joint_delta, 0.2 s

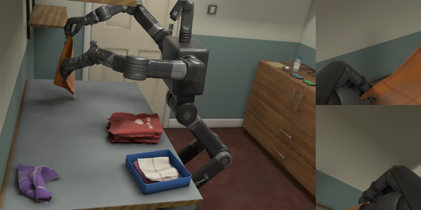R joints 138 35 -120 102 63 -65 84, 591 -178 352, 39 -7 -92, 90 -16 39, 0, tips 15 42 125, 23 51 126, 3 48 126, -12 47 121, -28 49 109. L joints 102 27 -101 95 51 -44 96, 594 -22 200, 16 -49 -86, -98 1 -19, 0, tips 14 -43 125, 22 -54 126, 4 -51 126, -12 -47 121, -27 -49 109. Torso joints 275. Base. Camera 586 1617 784, -26 -88 -40, -96 23 13

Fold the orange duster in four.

R486546502495512583412501t503523491i497487494m501494496r500500500l500501500 L529500473475564551387500t502478491i497514495m501507497r500500500l500500500 B500500500
